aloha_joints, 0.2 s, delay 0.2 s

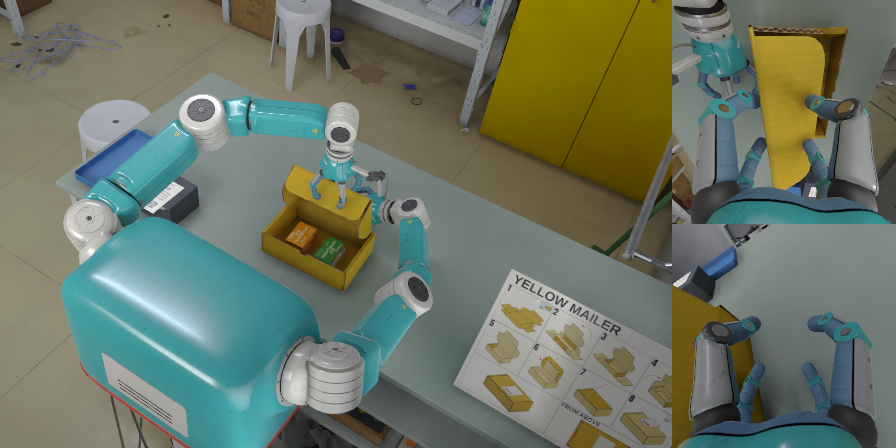R joints 70 16 -46 35 -62 59 -99, 632 17 853, 9 89 -44, 29 -45 -84, 70, tips 0 -41 123, 42 0 123, 0 42 123, -42 0 123. L joints 109 22 -77 64 -76 93 -70, 511 -5 1007, 5 0 -100, -70 -72 -4, 63, tips 0 38 123, 40 0 123, 0 -39 123, -42 0 123. Torso joints 367. Base. Camera -456 -499 2072, 61 30 -73, 53 -85 9
[1.903, 0.386, -1.352, 1.114, -1.331, 1.617, -1.216, 0.50, 0.000, 0.038, 0.123, 0.040, 0.000, 0.123, 0.000, -0.039, 0.123, -0.042, 0.000, 0.123, 1.222, 0.278, -0.795, 0.615, -1.081, 1.038, -1.724, 0.55, 0.000, -0.041, 0.123, 0.042, 0.000, 0.123, 0.000, 0.042, 0.123, -0.042, 0.000, 0.123, 0.367, 0.000, 0.000, 0.000]

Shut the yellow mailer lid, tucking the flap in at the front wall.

[1.903, 0.503, -1.423, 1.608, -1.544, 1.439, -0.843, 0.50, 0.000, 0.038, 0.123, 0.038, 0.000, 0.123, 0.000, -0.038, 0.124, -0.038, 0.000, 0.123, 1.224, 0.275, -0.794, 0.607, -1.080, 1.040, -1.727, 0.55, 0.000, -0.041, 0.123, 0.042, 0.000, 0.123, 0.000, 0.042, 0.123, -0.042, 0.000, 0.123, 0.367, 0.000, 0.000, 0.000]
